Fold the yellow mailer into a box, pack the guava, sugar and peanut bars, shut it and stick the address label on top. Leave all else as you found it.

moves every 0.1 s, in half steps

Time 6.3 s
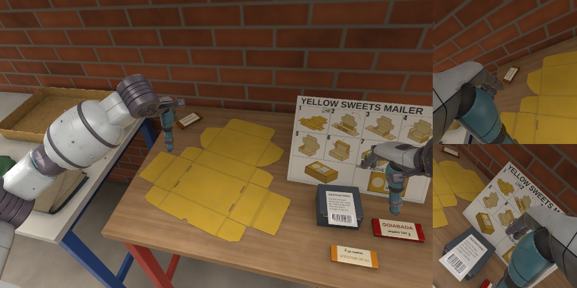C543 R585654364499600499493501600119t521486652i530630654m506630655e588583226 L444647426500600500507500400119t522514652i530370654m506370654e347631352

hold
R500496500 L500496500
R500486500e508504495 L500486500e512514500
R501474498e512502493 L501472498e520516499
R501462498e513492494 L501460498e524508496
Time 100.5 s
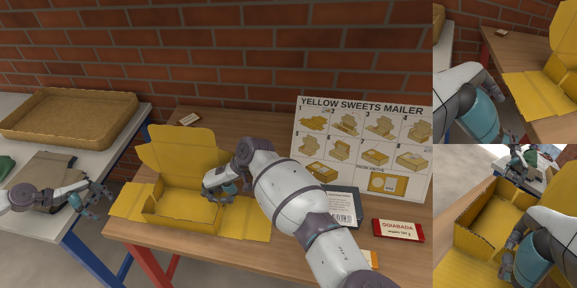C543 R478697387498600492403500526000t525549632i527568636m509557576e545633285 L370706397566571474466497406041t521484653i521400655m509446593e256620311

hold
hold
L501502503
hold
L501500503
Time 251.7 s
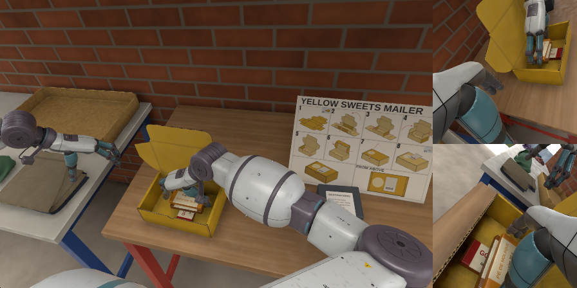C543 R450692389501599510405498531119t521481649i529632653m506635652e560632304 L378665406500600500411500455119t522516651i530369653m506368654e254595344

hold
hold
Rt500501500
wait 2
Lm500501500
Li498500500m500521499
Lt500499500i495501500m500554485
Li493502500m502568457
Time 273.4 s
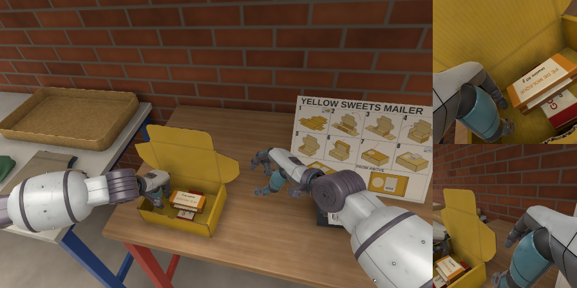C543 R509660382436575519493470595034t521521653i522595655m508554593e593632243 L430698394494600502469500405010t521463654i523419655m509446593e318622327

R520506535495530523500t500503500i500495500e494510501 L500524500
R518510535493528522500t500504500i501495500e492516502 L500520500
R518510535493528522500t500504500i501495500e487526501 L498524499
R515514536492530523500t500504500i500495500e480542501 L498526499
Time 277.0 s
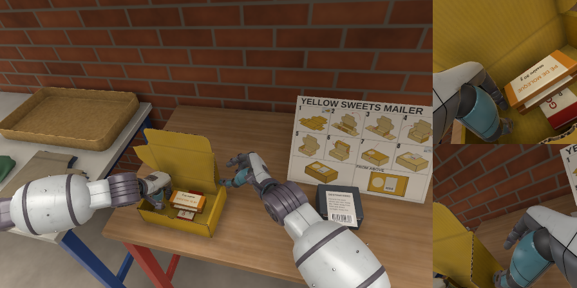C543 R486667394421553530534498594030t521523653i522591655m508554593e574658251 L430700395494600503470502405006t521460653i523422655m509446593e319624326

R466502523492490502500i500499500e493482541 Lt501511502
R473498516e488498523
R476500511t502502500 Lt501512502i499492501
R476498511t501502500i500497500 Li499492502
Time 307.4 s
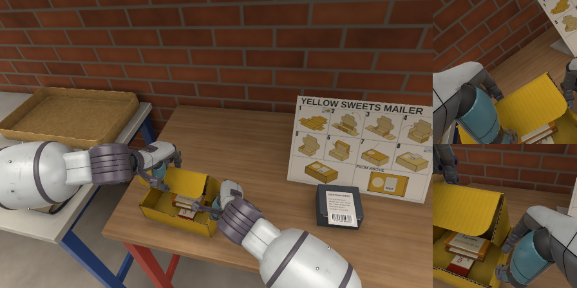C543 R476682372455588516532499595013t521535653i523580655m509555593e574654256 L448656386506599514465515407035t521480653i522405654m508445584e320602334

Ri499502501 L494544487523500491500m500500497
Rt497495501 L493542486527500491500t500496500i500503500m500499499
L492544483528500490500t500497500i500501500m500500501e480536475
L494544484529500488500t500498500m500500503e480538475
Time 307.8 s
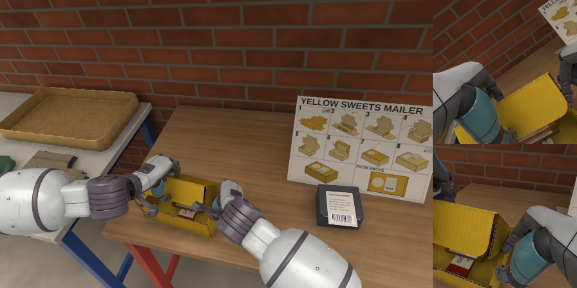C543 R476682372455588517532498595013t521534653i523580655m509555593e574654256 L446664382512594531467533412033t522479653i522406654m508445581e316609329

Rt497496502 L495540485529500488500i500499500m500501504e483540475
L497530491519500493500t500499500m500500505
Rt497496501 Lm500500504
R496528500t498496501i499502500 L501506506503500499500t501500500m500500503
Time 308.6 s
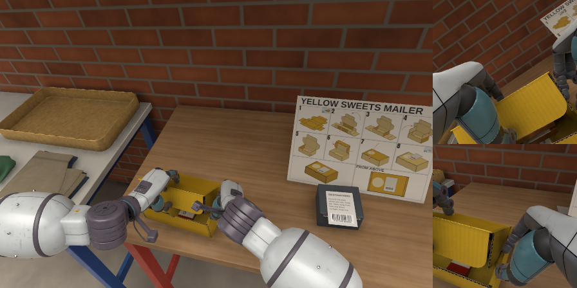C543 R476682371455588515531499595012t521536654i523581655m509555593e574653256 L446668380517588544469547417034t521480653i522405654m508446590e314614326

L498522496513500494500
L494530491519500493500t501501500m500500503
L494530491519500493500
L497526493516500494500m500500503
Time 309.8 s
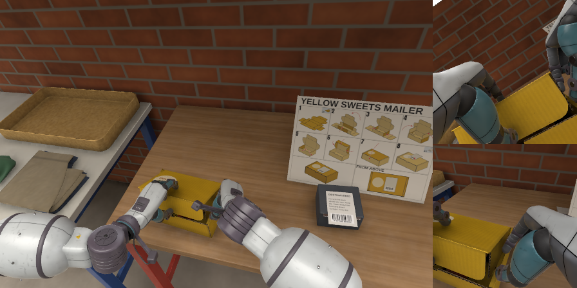C543 R476682372455588516531499595014t520534654i523581655m509555593e574653256 L444673378522580556472560425035t522481653i522404654m509446593e312622321

Rt501501500i500499500 L501500503t500498500
Rt501501500
Rt501502500
R500506500
R499512497498500499500 L500510500506500499500
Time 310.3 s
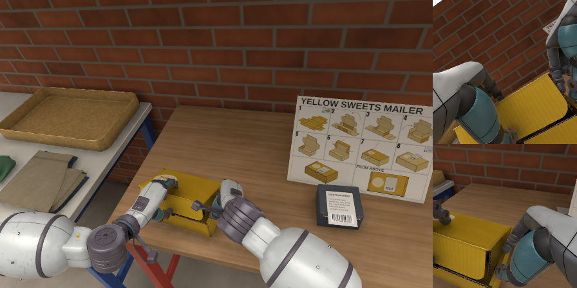C543 R476682372455588516532499595012t521535654i523581655m509555593e574653256 L444673378522580556472560425035t521480653i522404654m509446593e312621321

R496524495496500500500i500499499 L498520496512500496500
R494526494 L498522496512500496500
R496526495i500498499
Rt499499500
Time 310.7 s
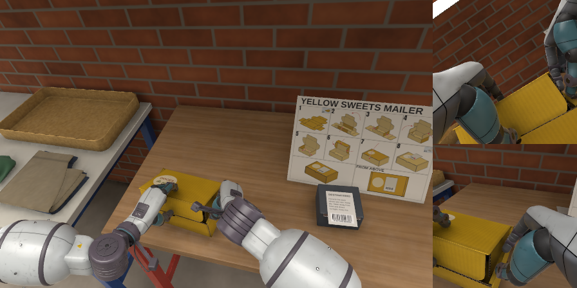C543 R476682371455588516532499595011t522537653i523583655m509555593e574654256 L444675377523576561473565429035t521480653i522404654m509446593e311624320

R497526498t499498500i500496500
hold
Rt498497500i500496500 L500502504492500502500
L501500506478498508500t501499499
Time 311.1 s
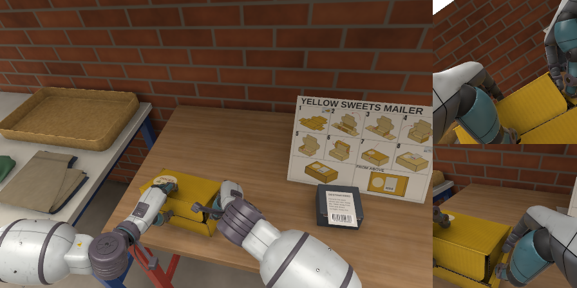C543 R476682372455588517532498595012t522536653i524582655m509555593e574654256 L444675377522578558473562427035t521480653i522403654m509446593e311624320

Rt497498500i499496499 L501496506471500512500
L501498503468500513500t500501500e506462520
Rt497498500i499496499 L497498501466500512500
L498498499466500512500t500503500i500501500
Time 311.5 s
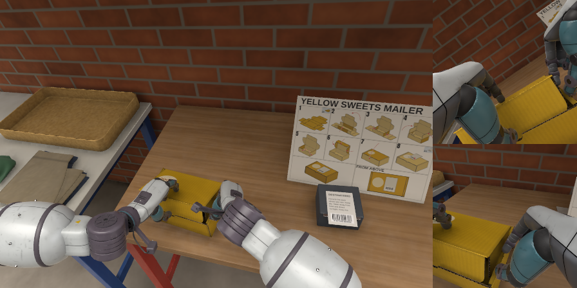C543 R476682372455588517532498595012t522536653i523581655m509555593e574654256 L444675376515590540468543415036t522480653i521401654m508446593e312617324

Ri500495500 L497502493475500510500t500505500i500497500
Rt497498501 L494508487t500508500i500494500
L494508487t500509500i500492500
Li501495500
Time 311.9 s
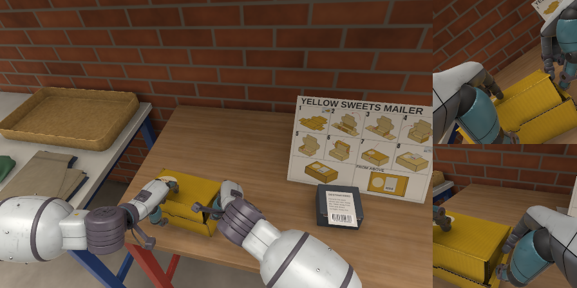C543 R476682372455588517532498595012t521536653i523581655m509555593e574654256 L443676373512594533467535412051t522489653i521390654m508446593e313615324

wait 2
Li500502500
hold
Li500502500
Ri500495499 Li500503501
Rt499498501 L499502502
L498502499i500503501
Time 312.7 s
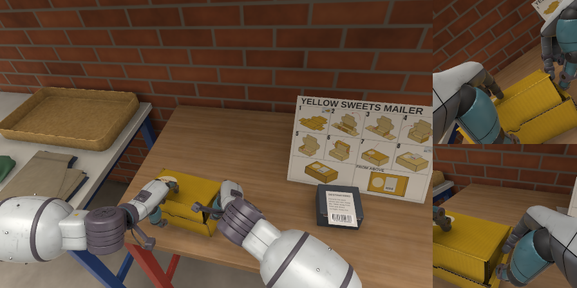C543 R476682372455588517532498595011t521536653i523581655m509555593e574654256 L443676373512594533467535412052t522491653i521391655m508446593e312615324

Rt499497500 Li500504500
Ri500496498
Li500505500
hold
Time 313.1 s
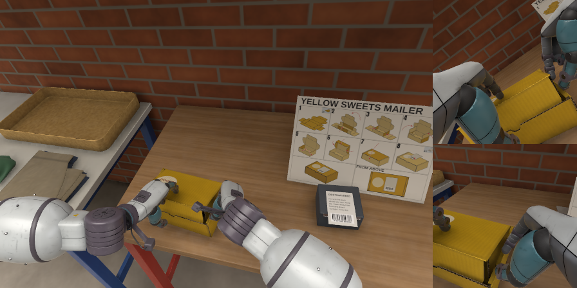C543 R477682371455588516532499595010t522536653i523578654m509555593e574654256 L443676373512594533467535412052t522491653i521391655m508446593e312615324

R494518498 Li500505500
R494502498i499499500
R500486496t497496501 L499506502i500506500
R511470490i499500501e517480499 L498514496500500500500
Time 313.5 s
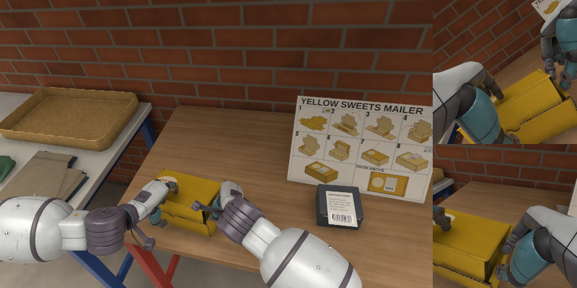C543 R476682371455588514532501595012t520534653i524577654m509555593e574654256 L443676373512594533467535412051t522491653i521393655m508446593e312616324

R526460486t500500501i499502501 L497520491503500499500
R531460482t501502500i499503501 L497526491
R527466484i500502500 L497526491
R515480491t501502499 L497528493i501503500e501506498
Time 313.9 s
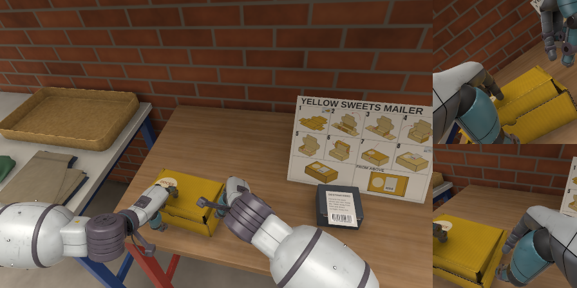C543 R482674368455588515532500595012t521535654i523580655m509555593e579649254 L442680372512593534467536413051t522491653i521394655m508446593e312618323

L499530494501500498500e501506498
L498530496
L498530496503500499500i501501500
L499528497503500499500
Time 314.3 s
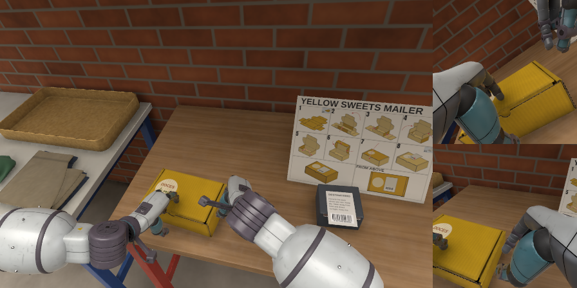C543 R482673367455588515532500595011t521536653i523580655m509555593e580648253 L442685371513593535468538413051t522491653i522394654m508446593e312620322

L499524497503500499500
L498516499
Li500502501
Li500503501
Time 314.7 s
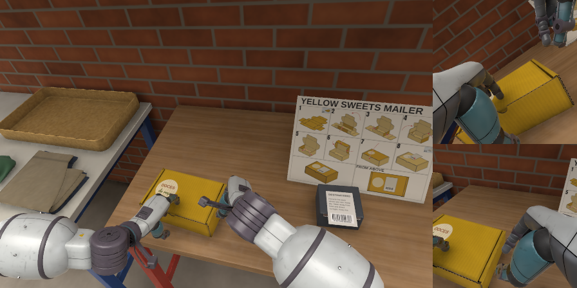C543 R482673367455588515532500595011t521536653i523580655m509555593e580648253 L442687370514592538468540414052t522491653i521392654m508446593e312622322

L501510503497500501500
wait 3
Li501504500
R500502500
R501502498
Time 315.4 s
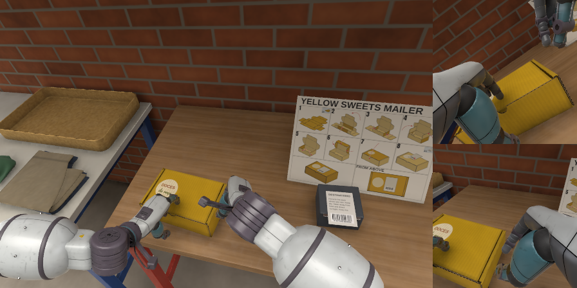C543 R482673367455588515532500595011t521536653i523580655m509555593e580648253 L442687370515591538468541415052t522491653i521392654m508446593e312622321

hold
Li501505501
hold
Rt500499500i499501500 L499508502
R528496497503502495500 L499494502
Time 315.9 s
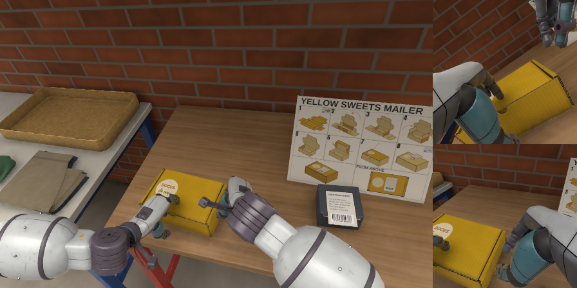C543 R483673367455588515532500595012t521535653i523581655m509555593e580648253 L442687370514591538468541415052t522491653i521392655m508446593e312622321

R567490488507502490500i500501500 L499474502t500498500i501503500
R595486478510504485500e551464440 L498450506494508506500t500495501i500503500
R602486471512504482500e553460432 L496438509490522508500t500494500i500503499
R600490467514506478500e548464429 L484444521488530511500t500495500i500504500
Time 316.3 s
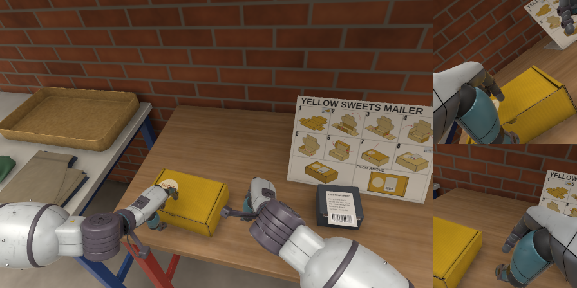C543 R499671363465591521533491594013t521535653i523581655m509555593e588642242 L441679371514593534461537415045t522487653i522397655m508446593e309616321

R595494466514506475500e542470425 L468460534485532512500t500496500i500505500
R595496466514506475500e537470424 L458470547485532512500t500496500i500505500
R597496468515506476500e537466421 L455474554486532510500t500496500i500505500
R598502466515506476500e533466419 L455478554486532510500t500496500i500505500
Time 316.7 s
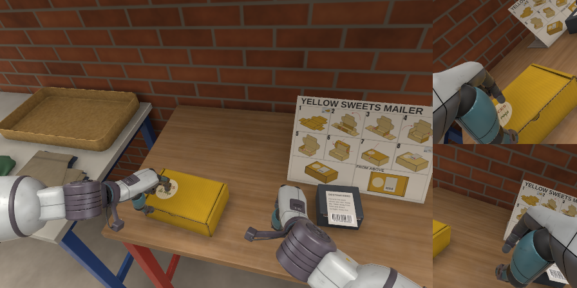C543 R523670356483593534535473590013t521535653i523581655m509555593e597635226 L433672380511597521438523425036t522481653i522404655m508446593e302603318

R598498466515506476500e528464420 L455474554486532510500t500496500i500505500
R595498466515506476500e525464421 L453474555486532510500t500496500i500505500
R595500466515506476500 L453478555486532510500t500496500i500505500
R597498468512506477500 L454478556486532510500t500496500i500505500
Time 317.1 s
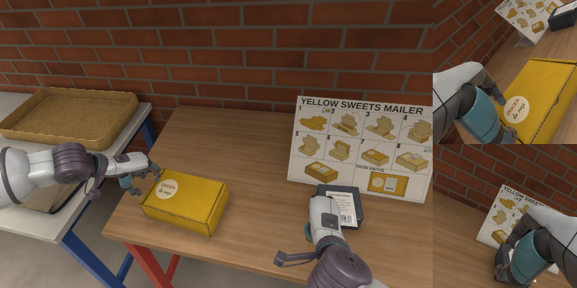C543 R541669351498590543533460586013t521535653i523581655m509555593e602628210 L425668389508599512423513438029t522477653i522409655m509446593e300593316

R597498468512506477500 L455478554486532510500t500496500i501505500
R596498469511504483500 L456478553488532511500t500493500i501505500e521476523
R593500470 L457480551487532513500t500491500i501505500e523484524
R570498481 L471482538490522508500t500496500i500505500e520494520
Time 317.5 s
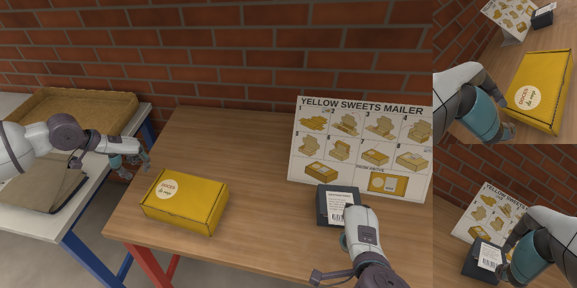C543 R561668344510587549530451582013t521535653i523581655m509555593e605618196 L415663400502600503410503456019t522470653i523415655m509446593e303589320

R532500492 L486494517495510504500t500496500e513498513
Lt500497499i500503499
Lt499500500i500501500
L500498500500500500500t500501500
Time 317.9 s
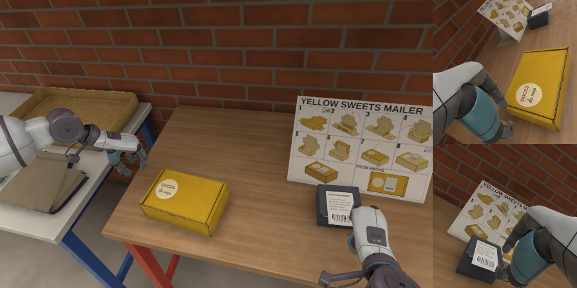C543 R565668343510587549530451582013t521535653i523581655m509555593e605616193 L414663402500600501408500460014t521467653i523419655m509446593e304589321

Lt500495499i500505499m500500499
R501502498 Lt500500501i499500500
R499502497 Lt500500501i500498500m500500501
L500500500m500500501
